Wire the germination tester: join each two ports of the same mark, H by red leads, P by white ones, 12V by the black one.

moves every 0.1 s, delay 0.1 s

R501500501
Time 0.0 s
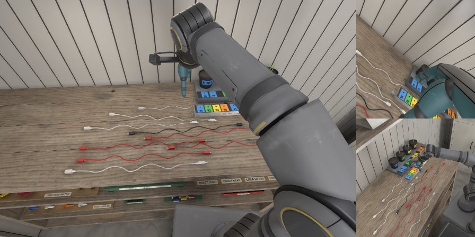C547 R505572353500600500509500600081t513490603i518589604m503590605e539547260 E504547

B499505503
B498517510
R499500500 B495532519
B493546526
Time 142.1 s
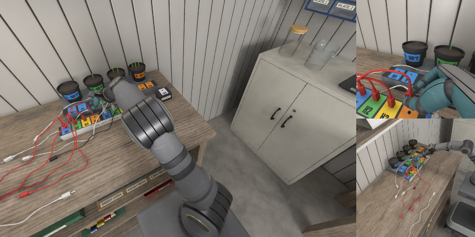C549 R405622373442574467450500587002t516529604i513549605m506538553e484563303 E470549

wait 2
R501499499
hold
Rt499508497
hold
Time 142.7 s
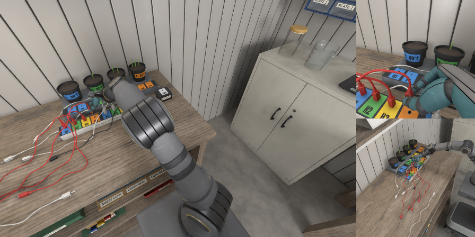C549 R405622373442574467450500587002t515529604i513549605m506538553e484563303 E470549

R500500501
hold
R500501501501500501500
R501508500506500503500
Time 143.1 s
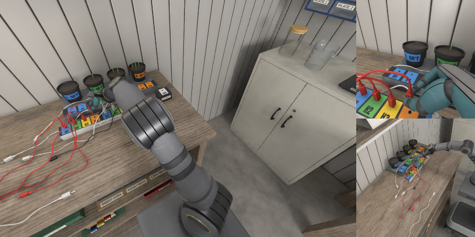C549 R405622373442574467450500587002t514529604i513549605m506538553e484563303 E470549

R502515499511500505500
R503517499511500504500
R502514500t500508498i502490497
R502511501
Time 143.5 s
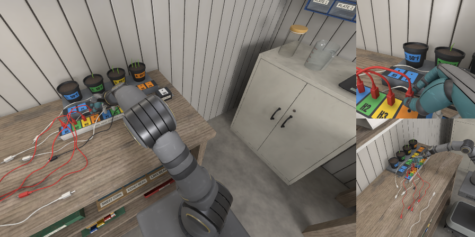C549 R405626373439575473450491586002t514529604i513549605m506538553e485562303 E470549

R501509501
R501507500
hold
Rt500512497i501489496
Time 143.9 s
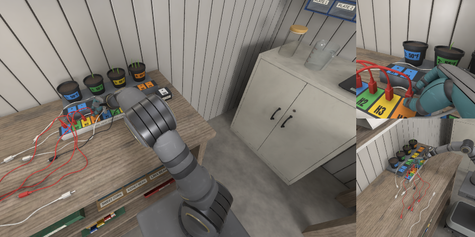C549 R406628373438575475451488586002t514529604i514549606m506538553e485562304 E470549

Rt500514496i502487495
Rt500516495i502484494
Rt500518493i503482492
Rt501520492i503480491
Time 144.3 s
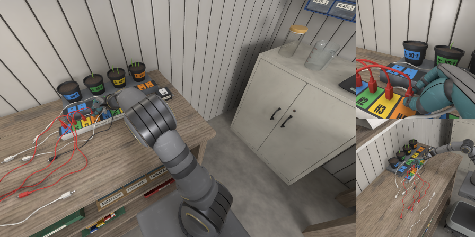C548 R406629373438575475451488586001t514530605i514549606m506538553e485562304 E470549

Ri504479491
Rt501523490i505477489
R499504500t503533482i507467480
R499506500t503534480i507466478
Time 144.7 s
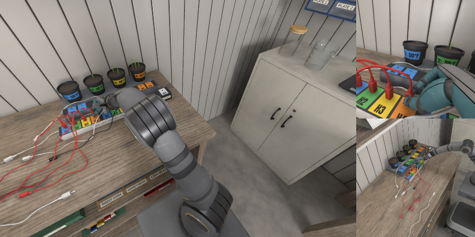C548 R406629373438575475451488586000t515530604i513549605m506538553e485562304 E470549

R499508500i508466478
R500509499
R500510499
R500511499
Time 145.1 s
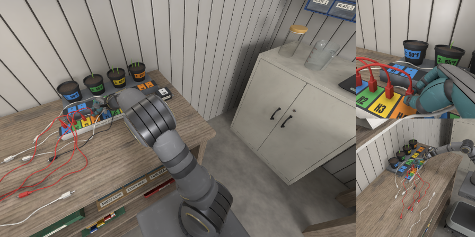C548 R405630373438575476451487586000t516532604i513549606m506538553e484563304 E470549

R500512499
R500512499
hold
hold
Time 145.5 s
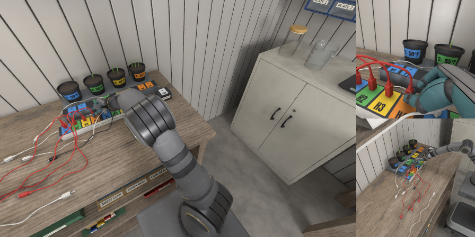C548 R406630373438574476451487586000t518533603i513550606m506538553e484563305 E470549

R499506499
R499502500
R498501500
R499501500
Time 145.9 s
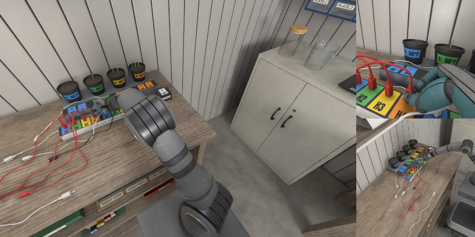C548 R406630373438575476451487586000t519534603i513550606m506538553e484563305 E470549

hold
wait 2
R500501500t499529484i507466480
R500499500500500498500t497516493i504479490m500499504
R498495499503500487500t495498500i501497498m500499508
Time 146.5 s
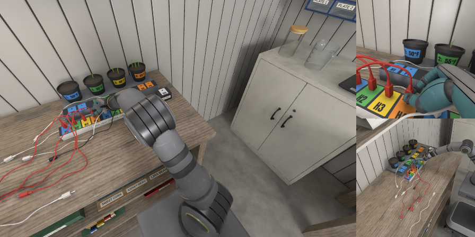C549 R406630373438575476451488586000t519533603i513550606m506538553e484563304 E470549

R496490499506500474500t494490501i499506499m500499506
R493484499510501464500t494489501i499506500e471507469
R493480500512503462500t495490501i499506500m500500502e463515467
R495482500510503471500t498496500i500503500
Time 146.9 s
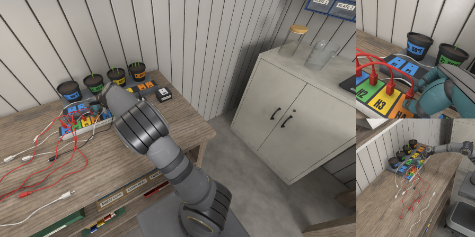C549 R405628373460589480448496585009t513524604i513555605m506537559e481563300 E470549

R498487500507503482500t500499500
Rt501502500i500499500m499500502
R501498501
hold
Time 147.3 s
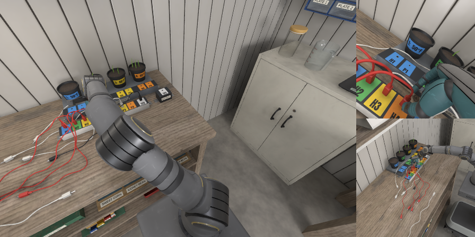C549 R405625373479597487450500587012t512522604i513556605m505536561e474567294 E470549

Rm500500501
hold
Rt500503500i500498500
R500500500t500505500i500496500
Rt500505500i500496500
Rt500505500i500495500
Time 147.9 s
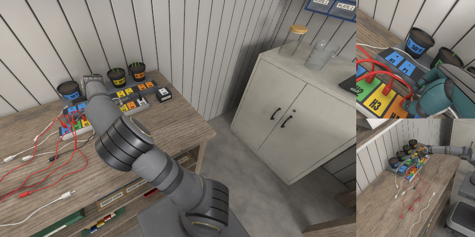C549 R405625373479597488450500587008t513525605i513554605m505536562e473567293 E470549

R500500500t500505500i501495500
R500501501t500505500i501495500
R500502501t500505500i501495500
R501503501t500500499i500495500
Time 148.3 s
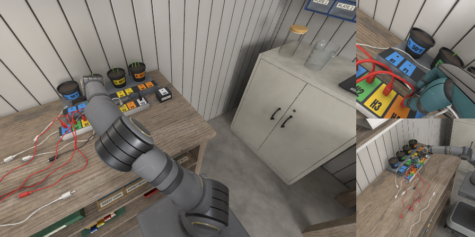C549 R404625373479597488450500587000t513530605i514549605m505536563e473567293 E470549

R501505500t500503499i500497499
Rt500507497i501494497m500500498
Rt500508497m500500497
Rt500508498i501494498
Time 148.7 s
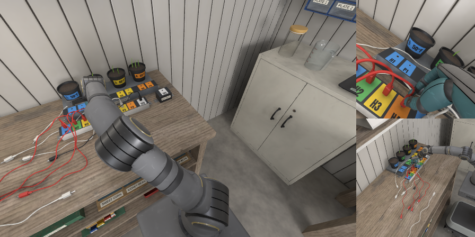C548 R404625373479597488450500587000t513531604i513547605m505536562e473567294 E470549

Ri501493498m500500497
R500503501
hold
Rm500500497
hold
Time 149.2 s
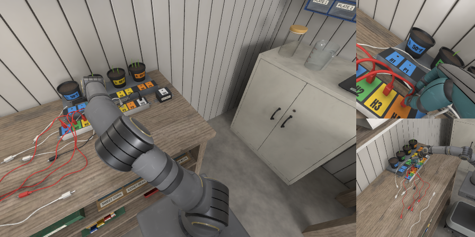C548 R404625373479597488450500587000t513532604i514547605m505537558e473567294 E470549

hold
R501502501m500500498
R502502501
R503503501
R504505501
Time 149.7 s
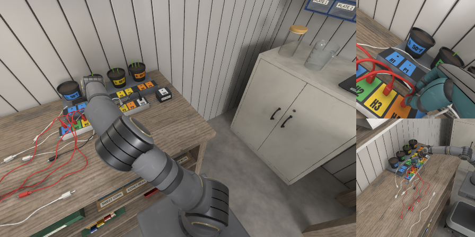C548 R404625373479597488450500587000t513532604i514547605m505537555e473567294 E470549

R503507500
R502510500
R500513500
R500515500
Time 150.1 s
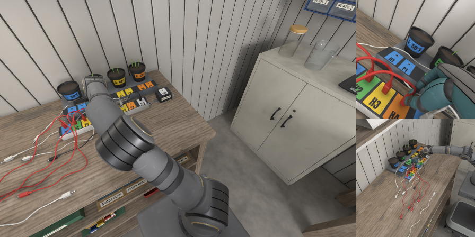C548 R405626373479597488450500587000t513532604i514547605m505537555e473567294 E470549

R499517500
R499518500
R500516500
R500516500
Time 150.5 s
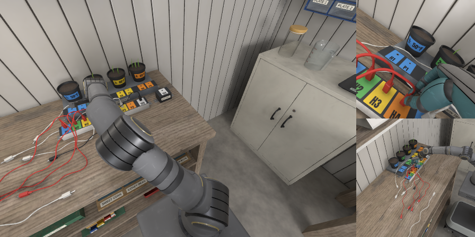C548 R405627373478597488450499587000t514532605i514547605m505537555e473567294 E470549

R500515500
R500510500
R500506500
R500505500
hold
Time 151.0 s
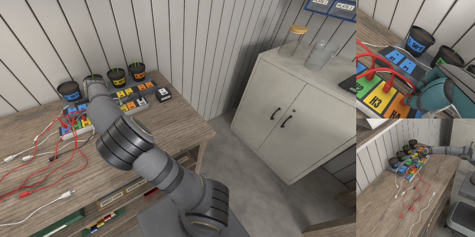C548 R405627373478597488450499587000t514532605i514547605m505537555e473567294 E470549

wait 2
R500503501t500506498i501495498
R500500501t500502500i500498500
Rt500499500i500501500
R501499501500500500500t500499500i500501500
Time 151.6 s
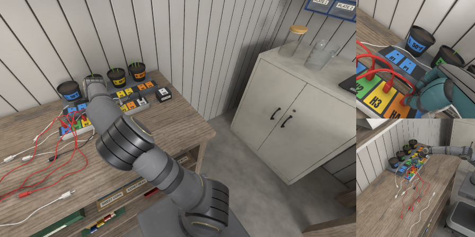C548 R405627373479597488450500587000t514531605i514547605m505537555e473567294 E470549

R501499500t500498500i500502500
R501498499t500498500i500503500
R503493496t500494500i499507500m500500501
R504488494t499492500i499509500m500500504
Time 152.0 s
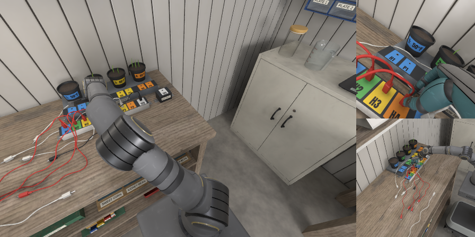C549 R405626373479597488450500587001t514529605i514549605m505537555e474567293 E470549

R504482493i499507500
R503479492
R501474483m500500502
R500470470501500498500m500500502
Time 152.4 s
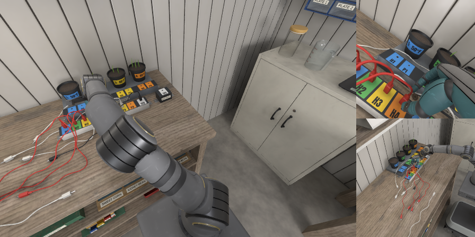C549 R406622371479597488450500587013t513522605i513557605m505537558e475564291 E470549

R499472453503500494500
R497478439506500490500m500500502e509488452
R496487431508500486500m500500502
R496493428509500484500
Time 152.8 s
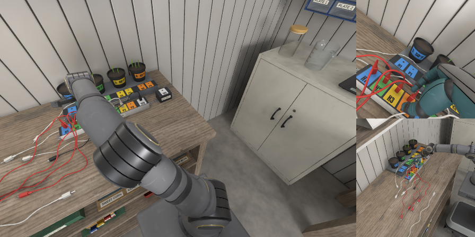C549 R405614359484598490450500587013t513521605i513558605m505536560e479560282 E470549

R496497427510500483500
R496498426510500483500m500500501
R496499425510500483500
R496501425510500483500e499518452
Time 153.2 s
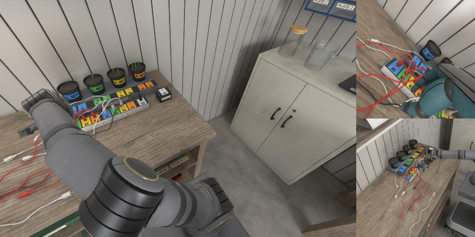C548 R404612336501600500450500587013t513521605i513558605m505536562e480560265 E470549

R496506426510500483500
R496513426510500482500
R496524428510500482500
R496534431510500483500
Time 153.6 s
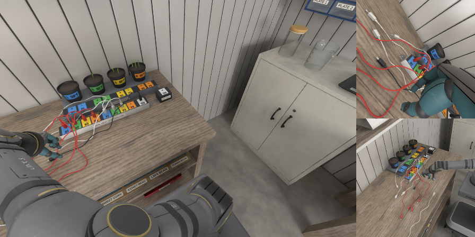C548 R403613313519598511450500586013t513521605i513558605m505536562e480566251 E470549

R496539440510500483500
R497539452509500484500
R498532469507500488500
R500523483504500492500
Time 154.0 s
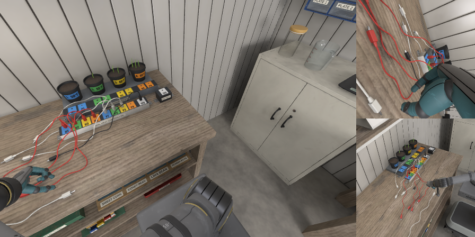C548 R402624293537590521450500587013t513521605i513558605m505536562e476576242 E470549

R500513493
hold
hold
hold
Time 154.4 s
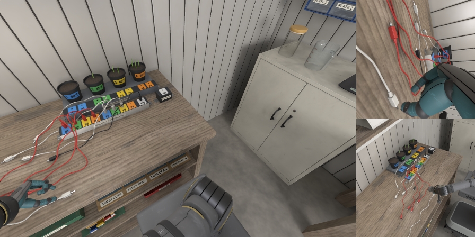C548 R402630289543587525450500587013t513521605i513558605m505536562e474581240 E470549

R501500501500500500500
hold
R501501501501500499500
R502506502504500493500
R504513503509500486500
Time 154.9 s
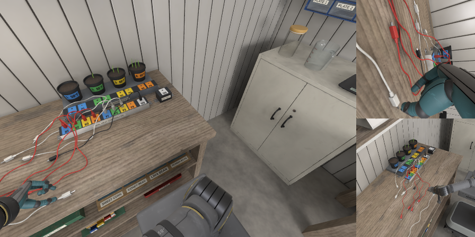C548 R402630289544586525450500587013t513521605i513558605m505536562e474581240 E470549

R505519504512499480500
R506522504513499479500
R505521504510499484500
R503519503
